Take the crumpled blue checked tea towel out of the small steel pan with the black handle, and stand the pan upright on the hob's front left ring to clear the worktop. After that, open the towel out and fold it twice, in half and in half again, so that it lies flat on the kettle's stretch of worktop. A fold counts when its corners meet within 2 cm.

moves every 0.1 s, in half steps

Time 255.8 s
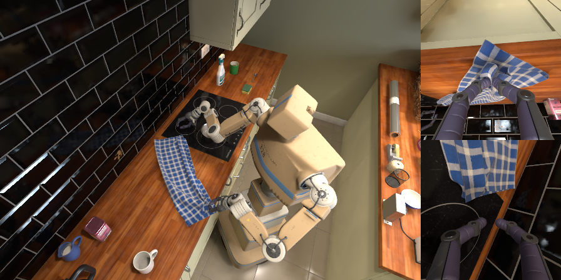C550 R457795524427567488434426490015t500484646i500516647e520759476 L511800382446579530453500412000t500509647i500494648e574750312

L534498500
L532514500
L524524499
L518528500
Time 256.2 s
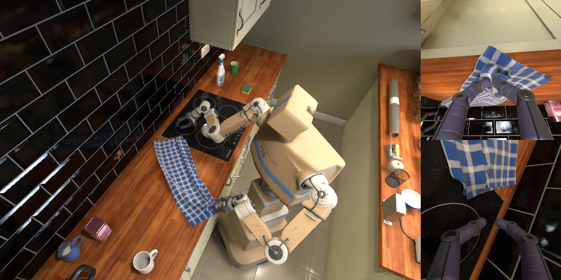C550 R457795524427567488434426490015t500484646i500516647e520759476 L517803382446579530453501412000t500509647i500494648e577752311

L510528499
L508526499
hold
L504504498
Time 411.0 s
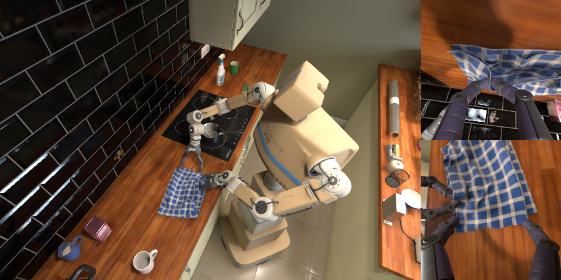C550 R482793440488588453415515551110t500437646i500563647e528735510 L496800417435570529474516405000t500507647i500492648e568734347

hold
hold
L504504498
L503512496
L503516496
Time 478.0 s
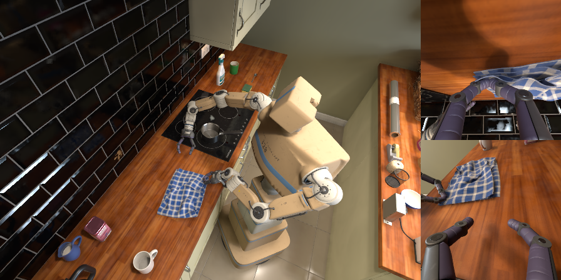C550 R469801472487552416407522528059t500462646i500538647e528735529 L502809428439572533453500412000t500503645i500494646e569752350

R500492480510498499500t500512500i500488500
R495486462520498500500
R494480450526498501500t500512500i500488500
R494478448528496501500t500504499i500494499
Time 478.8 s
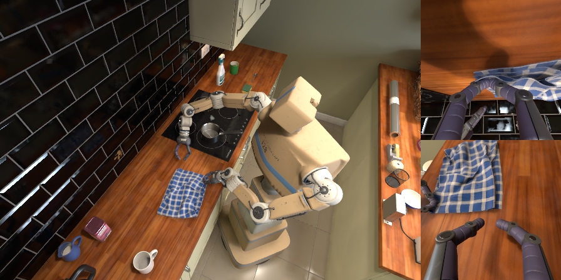C550 R465798456490575434406514530018t500481644i500516644e521732522 L502809428439572533453500412000t500503645i500494646e569752350

R495502462506500499500t500495502
R496506464
R495510462
R498512464
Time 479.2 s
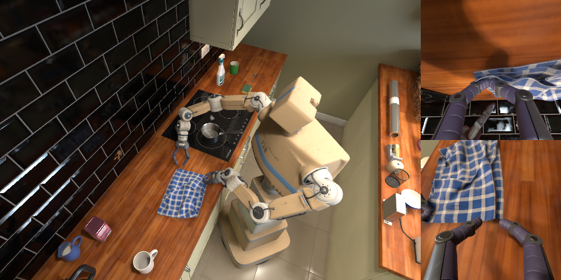C550 R463800449491576436406514530029t500477646i500523647e518734515 L502809428439572533453500412000t500503645i500494646e569752350

R497512472
R500512480
R500512486
R501512492
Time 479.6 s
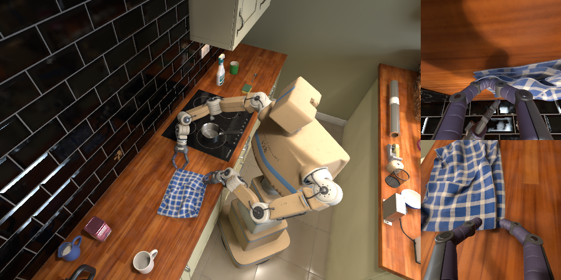C550 R462803444491576436406514530030t500477646i500523647e517735511 L502809428439572533453500412000t500503645i500494646e569752350

R501512494
R503514494
R503512494
R503512496
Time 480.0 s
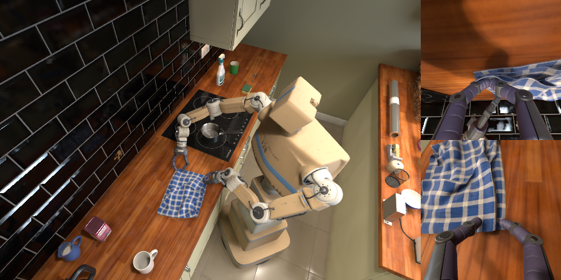C550 R462807443491576436406514530030t500477646i500523647e516736509 L502809428439572533453500412000t500503645i500494646e569752350

hold
hold
hold
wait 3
R502496500
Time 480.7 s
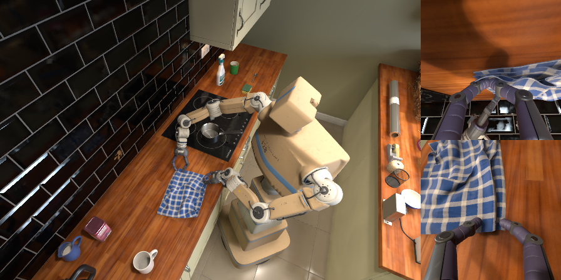C550 R462808443491576436406514530030t500477646i500523647e516737508 L502809428439572533453500412000t500503645i500494646e569752350

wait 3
R504496500
hold
L502502500
hold
L504502500
hold
hold
Rt500505500i500495500
hold
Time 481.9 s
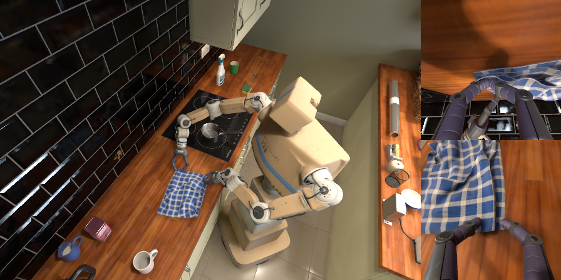C550 R462808443491576436406514530028t500477646i500522647e516737508 L502809428439572533453500412000t500503645i500494646e569752351

Rt500505500i500495500
Rt500505500i500495500
Rt500505500i500495500
Rt500505500i500495500
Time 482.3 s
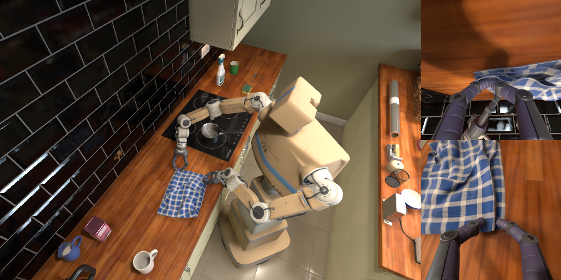C550 R462808443491576436406514530015t500484646i500516647e516737508 L502809428439572533453500412000t500503645i500494646e569752351

Rt500505500i500495500
Rt500505500i500495500
Rt500505500i500495500
Rt500505500i500494500
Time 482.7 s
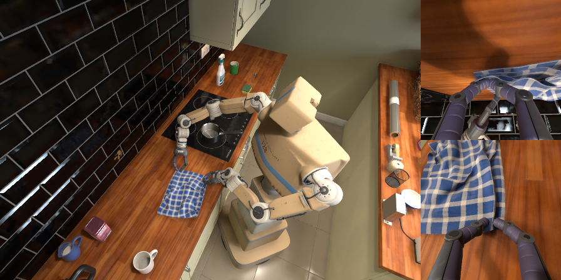C550 R462808443491576436406514530005t500490646i500511647e516737508 L502809428439572533453500412000t500503645i500494646e569752351

Rt500506500i500494500
Rt500507499i500493499
Rt500502499i500492499
Ri500493498
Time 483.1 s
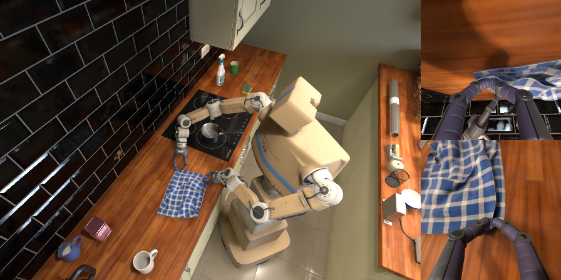C550 R462808443491576436406514530002t500490648i500509649e516737508 L502809428439572533453500412000t500503645i500494646e569752351

R504496500t500507497i500491496
Rt500509497
hold
R504498498
hold
R506496499
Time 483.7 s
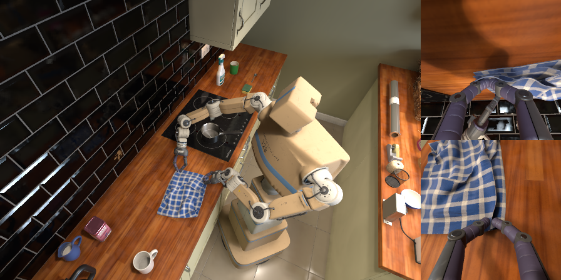C550 R462808443491576436406514530001t500491647i500509648e516737508 L502809428439572533453500412000t500503645i500494646e569752351

hold
hold
R504498498
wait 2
R506496499
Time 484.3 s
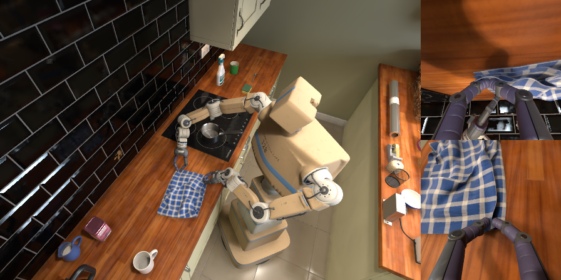C550 R462808443491576436406514530001t500491647i500509648e517737508 L502809428439572533453500412000t500503645i500494646e569752351

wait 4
Rt500509496i500489495
Ri500488495
hold
hold
R502494498
R500492500
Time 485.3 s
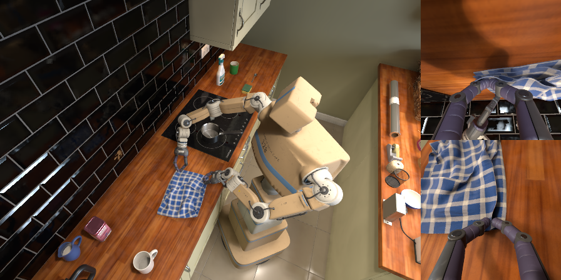C550 R463808443491576436406514530000t500492647i500509648e517737509 L502809428439572533453500412000t500503645i500494646e569752351

R498492500
R498492500
R496494500
R496496500
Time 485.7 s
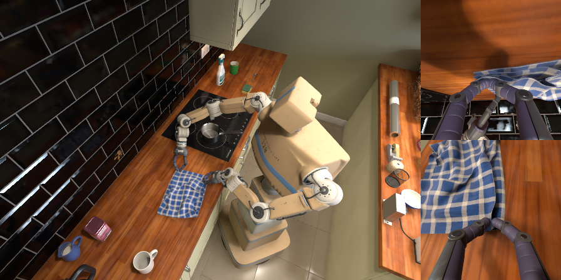C550 R462807443491576436406514530001t500491647i500509648e516736508 L502809428439572533453500412000t500503645i500494646e569752351

R496496500t500510496
R496496502
R494496503
R494496501
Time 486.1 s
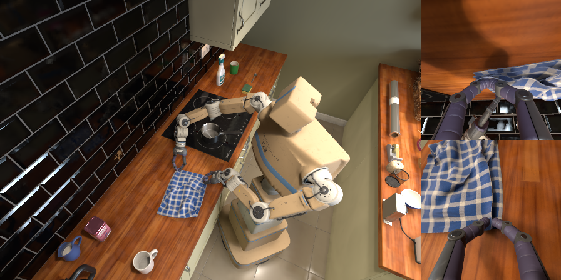C550 R460807444491576436406514530002t500491648i500509648e515736507 L501809428439572533453500412000t500503645i500494646e569752351

R498496500500500502500 L504502498500502500500
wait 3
Rt500510496i500489495
Rt500509496i500490496
Rt500508497i500491497
Ri500492497
R500494500
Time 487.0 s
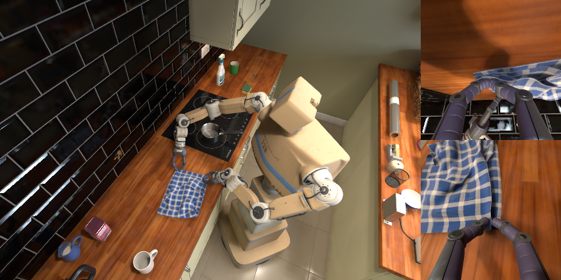C550 R460807444491576436406514530002t500490648i500509648e515735506 L501809428439572533452500412000t500503644i500493646e569752350

R498494500t500508497i500493497
R498496500
R498496500
R498496500t500508497
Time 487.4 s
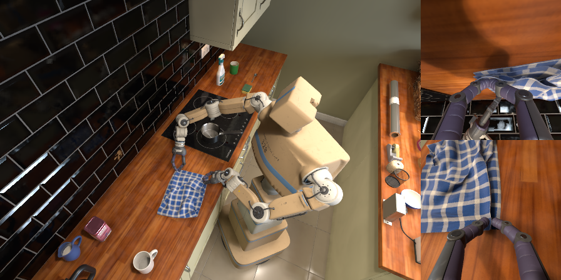C550 R459807444491576436406514530003t500489648i500509648e514735505 L501809428439572533452500412000t500503644i500493646e569752350

R496496500
R496496502
Ri500494497
R498494502
hold
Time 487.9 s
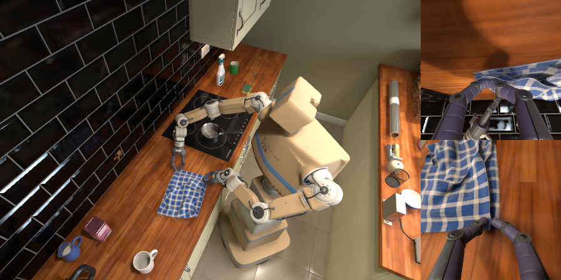C550 R459807444491576436406514530004t500488649i500509648e514735505 L501809428439572533452500412000t500503644i500493646e569752350

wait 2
R500498500
hold
R500500500
hold
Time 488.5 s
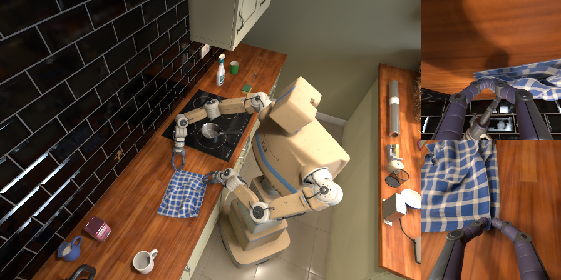C550 R459807444491576436406514530004t500488649i500509648e514735504 L501809428439572533452500412000t500503644i500493646e569752350

hold
hold
R504496500500500500500
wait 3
Rt500509497
Rt500505497i500497498
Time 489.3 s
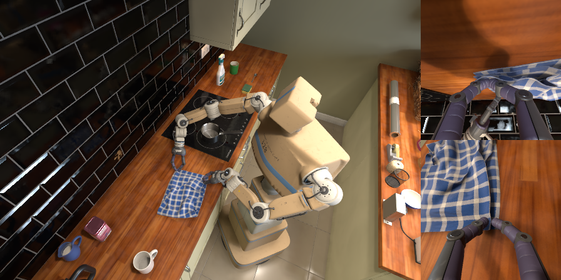C550 R459808444492576436406515529004t500488649i500509648e514735504 L501809428439572533452500412000t500503644i500493646e569752350

Rt500495498i500508499
Rt500485498i500517499
Rt500483499i500519500
Rt500487499i500514500
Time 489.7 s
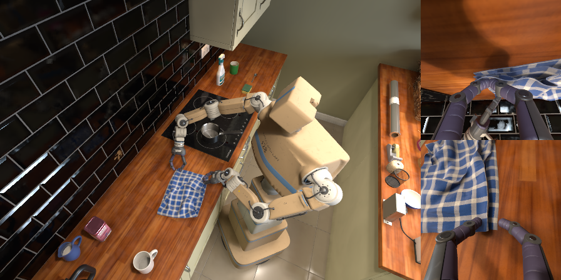C550 R458808444491576436406514530033t500474647i500524647e514735504 L501809428439572533452500412000t500503645i500493646e569752350

hold
hold
hold
R504496500
R500496500
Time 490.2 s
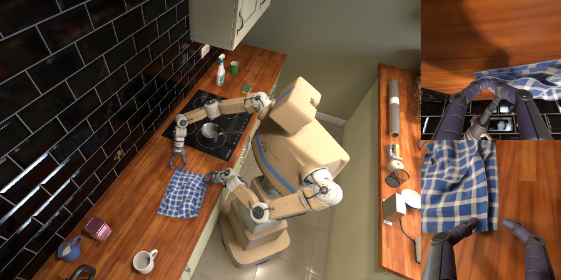C550 R458808444491576436406514530040t500471646i500528647e514735504 L501809428439572533452500412000t500503645i500494646e569752350

R498494500500500502500
R498492500
R500486500
R502478500
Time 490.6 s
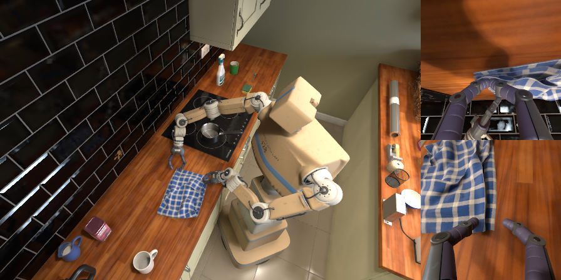C550 R457806444491576436405514530040t500471646i500528647e513734503 L501809428439572533452500412000t500503645i500494646e569752350

R502480500
hold
hold
hold
hold
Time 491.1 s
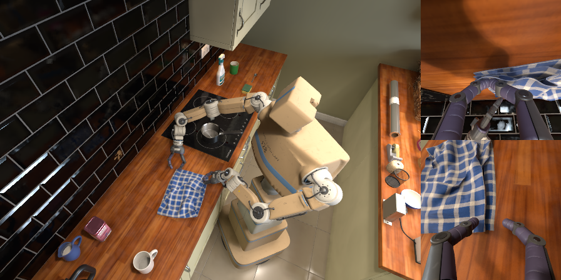C550 R457805445491576436406514530040t500471646i500528647e513733504 L501809428439572533452500412000t500503645i500493646e569752350

R509484511494502501500
R513474523488502499500
R518476534484502500500
R521482536482502500500 L504500498
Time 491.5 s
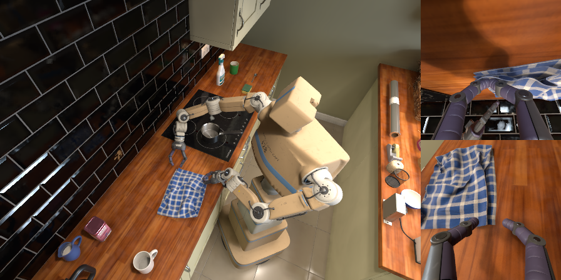C550 R459801450490570430406516530040t500471646i500528647e516734510 L501809428439572533452500412000t500503645i500494646e569752350

R523490541482502500500
R524496545480502500500
R524500549480502500500
R524502549480502500500
